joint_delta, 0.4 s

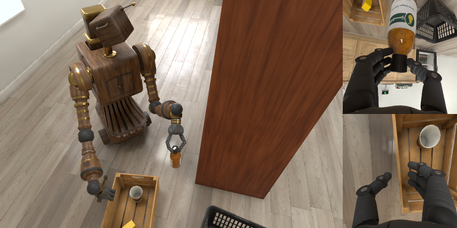R joints 43 15 45 19 -101 -63, 624 -356 285, -18 17 -97, 60 80 3, 36, tips 0 -28 145, 23 26 146, 0 26 146, -23 26 146. L joints 33 -9 101 16 -88 -114, 712 87 570, 66 -42 -62, 53 85 -1, 31, tips 0 23 144, 23 -23 146, 0 -25 146, -23 -20 146. Torso joints 266. Camera 1368 -327 1715, -58 34 -74, 51 86 0

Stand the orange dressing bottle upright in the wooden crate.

R493505527507481508501t500500500i500500500m500500500r500500500 L511497504500486502485t500479492i500511496m500516494r500510496 T462
